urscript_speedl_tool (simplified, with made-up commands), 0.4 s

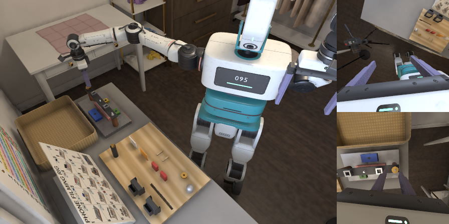R -470 885 1024, -1 100 0, -46 0 89, 43. L 398 516 490, 0 100 0, -95 0 32, 128. Base. Camera 1052, -1 75 67, 100 1 0

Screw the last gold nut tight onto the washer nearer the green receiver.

right: speedl(in_tool([-0.056, -0.176, -0.022, 0.00, -0.01, -0.69]), a=5)
right: rq_move(169)
left: speedl(in_tool([0.000, 0.000, 0.000, 0.00, 0.00, 0.00]), a=5)
left: rq_move(0)
set_base([0.000, 0.000, 0.000])
